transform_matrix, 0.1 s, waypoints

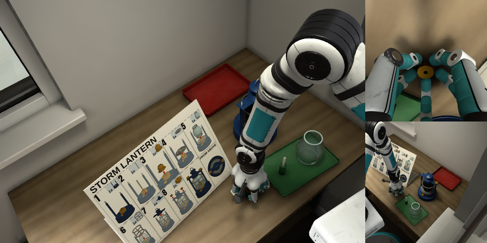R 420 183 15, 0 0 -100, 95 -32 0, 32, tips 0 -24 147, 21 -7 146, 14 19 146, -14 19 146, -23 -7 147. Base. Camera 9 518 1065, 58 -22 -78, -49 -87 -12
matrix: 0.319 0.948 0.002 0.420 0.948 -0.319 -0.001 0.183 0.000 0.002 -1.000 0.015; gripper: 0.032; thumb: 0.000 -0.024 0.147; index: 0.021 -0.007 0.146; middle: 0.014 0.019 0.146; ring: -0.014 0.019 0.146; little: -0.023 -0.007 0.147
base: 0.000 0.000 0.000

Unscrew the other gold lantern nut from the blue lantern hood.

matrix: 0.309 0.951 0.001 0.420 0.951 -0.309 -0.001 0.183 -0.001 0.001 -1.000 0.032; thumb: 0.000 -0.025 0.147; index: 0.023 -0.008 0.146; ring: -0.015 0.020 0.147; little: -0.024 -0.007 0.147
